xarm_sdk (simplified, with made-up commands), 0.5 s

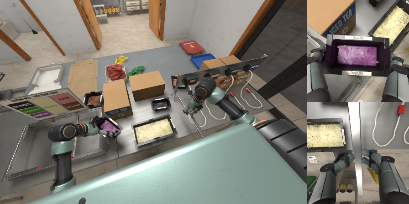R 338 -340 1111, 0 0 -100, 0 -100 0, 14, tips 0 -16 144, 12 15 145, -12 15 145. L 425 183 1078, 30 -42 -86, -81 -59 0, 126, tips 0 83 141, 12 -81 142, -12 -83 141. Base. Camera 120 -23 1689, 53 -17 -83, -31 -95 0
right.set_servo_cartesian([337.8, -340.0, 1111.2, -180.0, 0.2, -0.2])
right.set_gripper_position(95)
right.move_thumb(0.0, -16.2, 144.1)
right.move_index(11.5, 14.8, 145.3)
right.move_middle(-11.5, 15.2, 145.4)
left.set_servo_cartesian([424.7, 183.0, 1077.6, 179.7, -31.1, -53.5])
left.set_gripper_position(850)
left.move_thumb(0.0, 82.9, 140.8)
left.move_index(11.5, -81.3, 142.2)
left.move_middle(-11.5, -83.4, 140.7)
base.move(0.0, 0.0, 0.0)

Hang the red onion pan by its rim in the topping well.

right.set_servo_cartesian([337.5, -339.9, 1111.8, -180.0, 0.2, -0.2])
right.set_gripper_position(1)
right.move_thumb(0.0, 3.7, 134.3)
right.move_index(11.5, -1.9, 138.4)
right.move_middle(-11.5, -0.1, 139.2)
left.set_servo_cartesian([439.5, 200.8, 1110.9, 179.6, -31.0, -40.0])
left.move_thumb(0.0, 57.3, 149.8)
left.move_index(11.5, -60.8, 149.3)
left.move_middle(-11.5, -62.3, 148.7)
